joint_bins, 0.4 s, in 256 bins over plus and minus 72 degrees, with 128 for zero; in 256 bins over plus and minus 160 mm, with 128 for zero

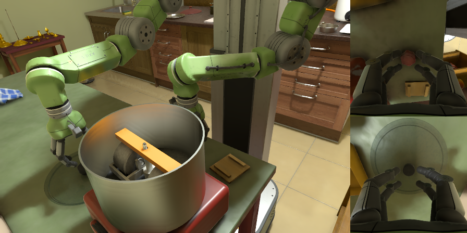R joints 0 16 33 43 143 113 149, 585 -193 81, 0 0 -100, 99 -11 0, 34, tips 18 -25 147, 18 25 146, -18 25 146, -18 -25 146. L joints -36 -25 33 88 139 120 159, 321 22 34, 0 0 -100, -96 29 0, 29, tips 18 22 147, 18 -23 147, -18 -23 147, -18 23 146. Torso joints 813. Base. Camera 801 393 535, -63 -56 -54, -61 78 -10

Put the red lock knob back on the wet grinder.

128 128 128 128 128 128 128 69 128 128 128 128 128 128 128 128 128 128 128 128 128 129 126 126 130 124 130 0 128 121 126 128 138 124 128 138 124 128 118 124 128 128 128 128
